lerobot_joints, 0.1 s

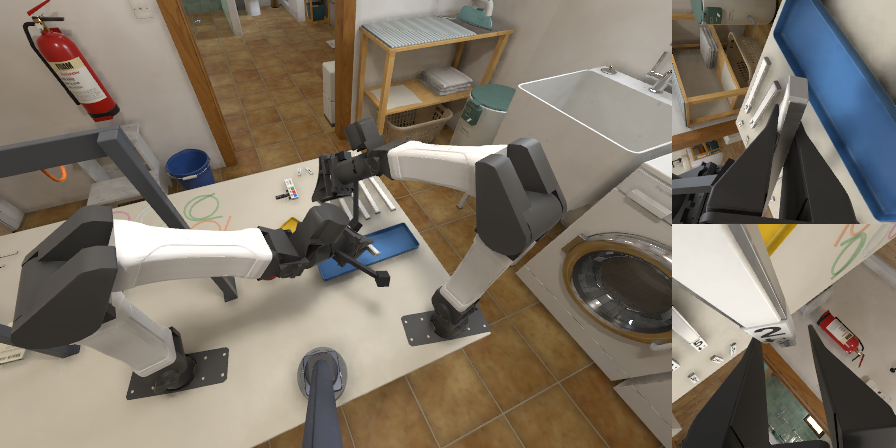R joints 24 2 116 15 62 21, 392 -52 127, 40 68 -61, -40 73 56, 36. L joints 69 5 124 -4 106 96, 236 -146 122, 54 -64 -55, -29 48 -83, 9. Camera -86 -13 638, 60 -10 -79, -17 -99 0
{"right_j1.pos": 23.9, "right_j2.pos": 2.0, "right_j3.pos": 116.3, "right_j4.pos": 15.1, "right_j5.pos": 62.5, "right_j6.pos": 21.0, "right_grip.pos": 48, "left_j1.pos": 69.1, "left_j2.pos": 5.1, "left_j3.pos": 123.7, "left_j4.pos": -3.9, "left_j5.pos": 106.2, "left_j6.pos": 95.8, "left_grip.pos": 12}

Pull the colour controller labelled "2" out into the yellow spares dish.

{"right_j1.pos": 24.1, "right_j2.pos": 2.4, "right_j3.pos": 116.4, "right_j4.pos": 14.5, "right_j5.pos": 62.6, "right_j6.pos": 21.1, "right_grip.pos": 48, "left_j1.pos": 69.1, "left_j2.pos": 5.1, "left_j3.pos": 123.7, "left_j4.pos": -3.1, "left_j5.pos": 106.2, "left_j6.pos": 95.8, "left_grip.pos": 0}
